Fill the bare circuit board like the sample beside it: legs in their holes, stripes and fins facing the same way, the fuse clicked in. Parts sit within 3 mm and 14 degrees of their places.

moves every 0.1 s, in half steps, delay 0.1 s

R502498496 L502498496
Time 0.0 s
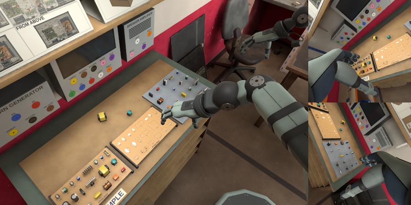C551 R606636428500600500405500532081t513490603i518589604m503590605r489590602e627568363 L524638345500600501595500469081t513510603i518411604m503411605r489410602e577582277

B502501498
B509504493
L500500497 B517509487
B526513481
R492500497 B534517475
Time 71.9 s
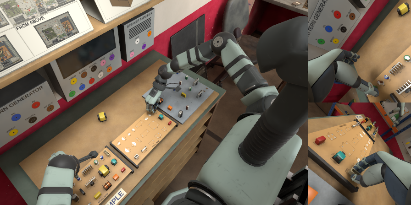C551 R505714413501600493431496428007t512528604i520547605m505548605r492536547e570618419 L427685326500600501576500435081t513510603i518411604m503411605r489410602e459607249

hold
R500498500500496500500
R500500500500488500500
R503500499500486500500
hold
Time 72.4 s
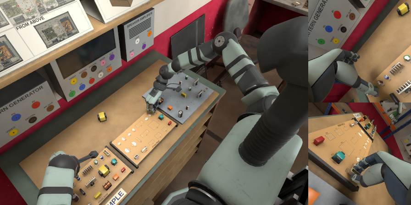C551 R505714413501600493430496428007t512528604i520547605m505548605r492536547e570618419 L427685326500600501576500435081t513510603i518411604m503411605r489410602e459607249

R502498501500504500500
R502500501500512500500
R500500500500514500500
hold
R499498497502496501500t502510497
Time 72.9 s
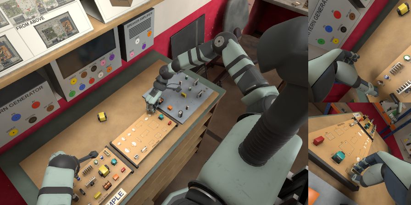C551 R505714413502600492428496431007t512528604i520547605m505548605r492536547e570618419 L427685326500600501576500434081t513510603i518411604m503411605r489410602e459607249

R502498496500488500500
R502498496500486500500
R504500495
R505500498500504500500
R504498500500512500500
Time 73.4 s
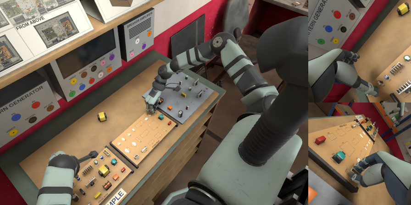C551 R505714413502600493433496426007t513528604i520547605m505548605r492536547e568618419 L427685327500600500576500435081t513510603i518411604m503411605r489410602e459607249

R504498500500514500500
hold
R502500501499496502500
R500502500500492500500
hold
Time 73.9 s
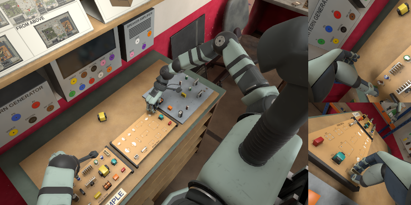C551 R505714413501600492429496430007t513528604i520547605m505548605r492536547e570618419 L427685326500600501576500435081t513510603i518411604m503411605r489410602e459607249

R502504501500498500500
R503504499
R503504499
hold
hold
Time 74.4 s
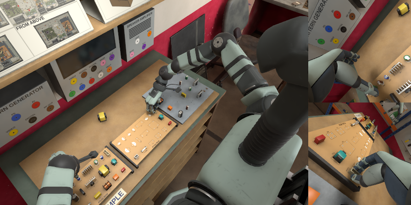C551 R505715413502600492430496429007t513528604i520547605m505548605r492536547e569619419 L427685326500600500576500435081t513510603i518411604m503411605r489410602e459607249

hold
hold
R503498499t500505499i500497499m500497499
Rt500499500i500499500m500499500
Ri500501500m500501500
hold
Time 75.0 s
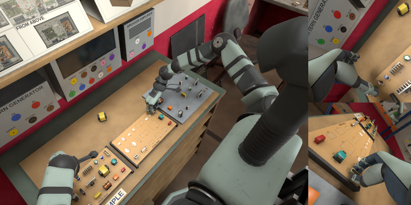C551 R505715413502600493430496428009t513527604i520548606m505548605r492536547e569619419 L427685326500600501576500435081t513510603i518411604m503411605r489410602e459607249

R503498499t500500499i500501500m500501500
Rt500499500i500502500m500502500
Rt500495500i500505500m500505500
Rt500493501i500509500m500508500r500499504
R501496498r500499505
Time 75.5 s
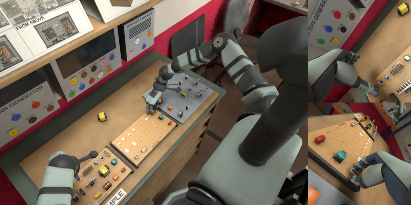C551 R505715413502600493430496429016t513524604i520552606m505552605r492536547e569619419 L427685326500600501576500434081t513510603i518411604m503411605r489410602e459607249

R501490498r500500505
R503480499r500499505
R503472504t500499500r500499504
R499474521502500501500t500501500
R495482542504498500500
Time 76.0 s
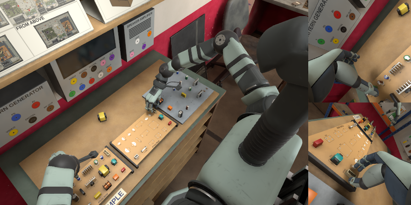C551 R505710415501600493430496429026t513520605i520558606m505558605r492534555e570616419 L427685326500600501576500434081t513510603i518411604m503411605r489410602e459607249

R492488567506496501500
R490496584506494501500
R490502586506496501500
R490506580506496501500
R495510557
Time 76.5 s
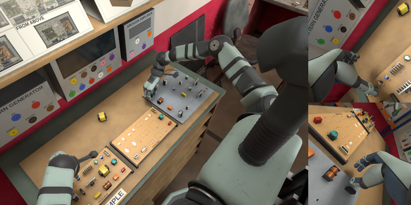C551 R502709434501600498433499426025t513521605i520558606m505558605r492534555e567622419 L427685327500600500576500435081t513510603i518411604m503411605r489410602e459607249

R498514532504498500500
R500508513
R501502503
hold
hold
R503506499t500503500i500497500m500498500
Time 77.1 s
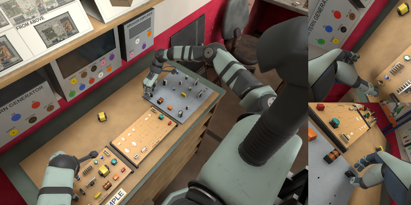C551 R501711441502600500434501425025t513521605i520558606m505558605r492534555e563630418 L427685326500600501576500434081t513510603i518411604m503411605r489410602e459607249

R503516499502502501500t500506500i500494500m500495500
R501520498i500494500m500495500
R503516499t500505500i500493500m500495500
R503510499t500505500i500493500m500495500
R504508497t500505500i500493500m500495500
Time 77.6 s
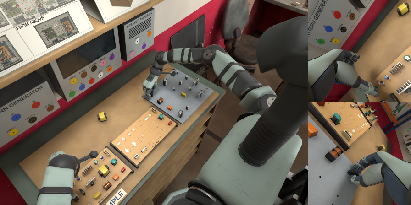C551 R501715441501600501433502426013t513526605i520551606m505552605r492534555e563632418 L427685327500600501576500435081t513510603i518411604m503411605r489410602e459607249

Rt500505500i500493500m500494500
Rt500501500i500498499m500494500
Rt500504499i499496499m500499499
R503496499t501510497i498494498m500498498r500500499
R503484499t501515495i498492497m499496497r500500497
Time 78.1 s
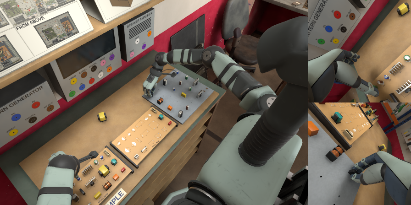C551 R501716441501600501433502426005t513528605i521546606m506547606r492534555e562633418 L427685326500600501576500434081t513510603i518411604m503411605r489410602e459607249

R502470496t501515495m499494497
R499468475t502514495i498492497
R493472450499500502500r500500498
R488480423r500500498
R483488403497500501500e502458492
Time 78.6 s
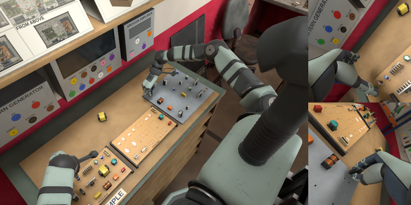C551 R500710434501600501433501426003t512531605i521545606m505548605r492534551e564622417 L427685327500600500576500434081t513510603i518411604m503411605r489410602e459607249

R481494388r500500498e495468491
R480496384
R480496381
R479498383497498501500r500501498
R480500384
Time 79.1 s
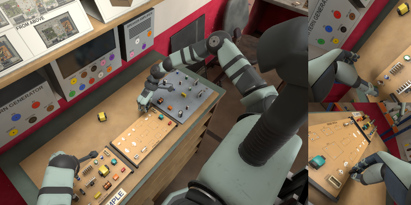C551 R494709406500600500433500426003t512531605i521545606m505548605r492534549e562614415 L427685326500600500576500435081t513510603i518411604m503411605r489410602e459607249

R480500386
R482500398499500502500
R485502411r500501499
R490504433497500501500
R496506458
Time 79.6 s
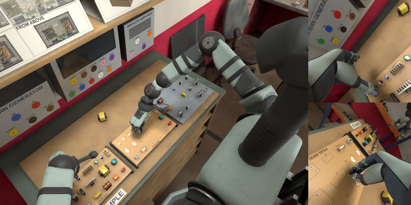C551 R488709378500600499434499425003t512531605i521545606m505548605r492535547e553611408 L427685326500600501576500435081t513510603i518411604m503411605r489410602e459607249

R499504479
hold
hold
hold
hold
Re504508506
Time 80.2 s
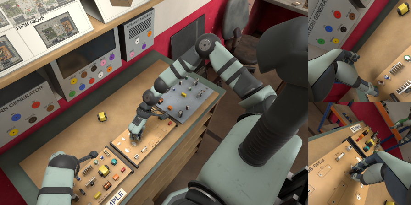C551 R487710372499600498434498425003t512531605i521545606m505548605r492536547e551612407 L427685326500600501576500434081t513510603i518411604m503411605r489410602e459607249

R504500502500508500500
R503502504500516500500
R504502502500518500500
R504502502500516500500
R501504503501510503500
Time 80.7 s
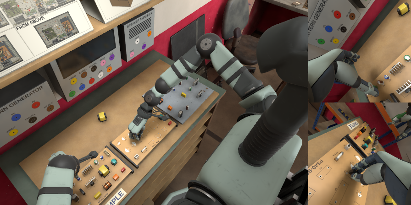C551 R487711372500600498427498431003t512531605i521545606m505548605r492536547e552613408 L427685326500600501576500434081t513510603i518411604m503411605r489410602e459607249

R502506501
R504506500500500500500
R503504499
hold
hold
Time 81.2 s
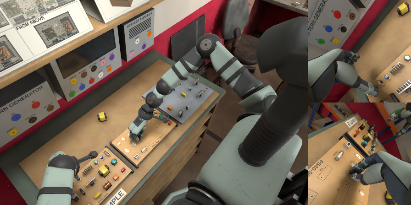C551 R487712373499600498424498435003t512531605i521545606m505548605r492536547e552614408 L427685326500600501576500435081t513510603i518411604m503411605r489410602e459607249

hold
R504500502t503513495i497491496
hold
R501500503
R502500501
R503502499
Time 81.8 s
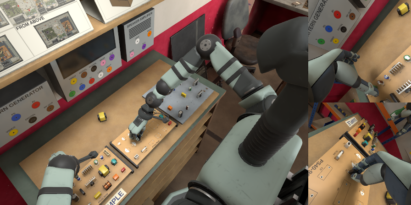C551 R487712373499600498424498435003t512530604i519545606m505547605r492536547e552614408 L427685326500600501576500434081t513510603i518411604m503411605r489410602e459607249

R503504499
R503506499
R503498499
hold
hold
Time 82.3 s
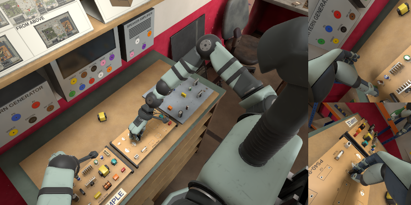C551 R487712373499600498424498435003t512530604i519545606m505547605r492536547e552614408 L427685326500600501576500434081t513510603i518411604m503411605r489410602e459607249

hold
hold
hold
hold
R504500500
hold
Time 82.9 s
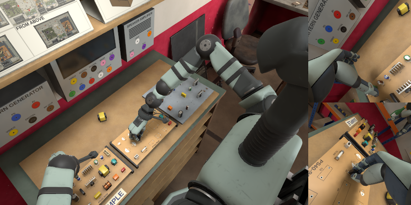C551 R487713373499600498424498435003t513530604i519545606m505547605r492536547e552614408 L427685326500600501576500434081t513510603i518411604m503411605r489410602e459607249

R504504500
R503506499
hold
R502498501
hold
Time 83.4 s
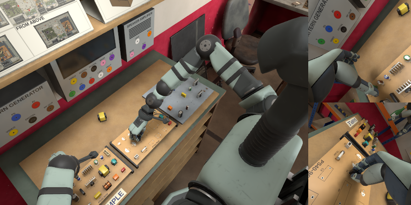C551 R487713372499600498424498435003t513530604i519545606m505547605r492536547e552615408 L427685326500600501576501435081t513510603i518411604m503411605r489410602e459607249

hold
Rt501514495i499492497
hold
hold
R504498502
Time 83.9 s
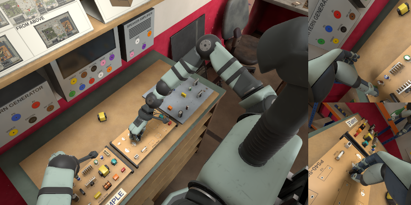C551 R487713372499600498424498435003t512530604i520545606m505547605r492536547e552614408 L427685326500600501576500434081t513510603i518411604m503411605r489410602e459607249

R504494502
R503490499
R503488499
R503492499
hold
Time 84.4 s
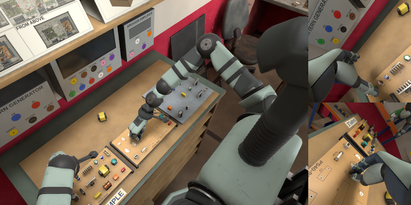C551 R487711373499600498424498435003t512530604i521545606m505547605r492536547e552613408 L427685326500600501576500434081t513510603i518411604m503411605r489410602e459607249

hold
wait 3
R503502499
R503504499
R503506499
R502504501500498500500
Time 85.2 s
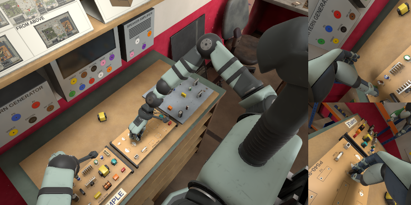C551 R487711372499600498424498435003t512530604i521545606m505547605r492536547e552613408 L427685326500600501576500435081t513510603i518411604m503411605r489410602e459607249

R502502501500492500500
R503498499500488500500
R504498497500498500500
R504498500500510500500
R504498502499516502500
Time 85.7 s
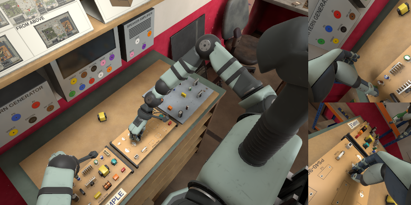C551 R487712372499600498427498431003t512530604i521545606m505547605r492536547e551614408 L427685326500600501576500434081t513510603i518411604m503411605r489410602e459607249

R503498504499516502500
R502500501500504500500
R500500500500490500500
R503500499500482500500
R508498497500484500500
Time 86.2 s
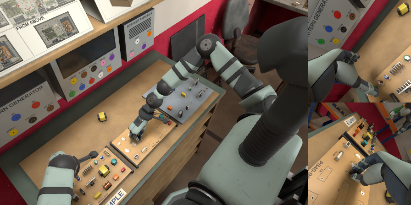C551 R487712373499600498425498434003t512530604i521545606m505547605r492536547e552614408 L427685326500600501576500434081t513510603i518411604m503411605r489410602e459607249

R507498499500498500500t503514496
R505498503500510500500
R502500505500516500500
R498500504500516500500
R497500501500504500500
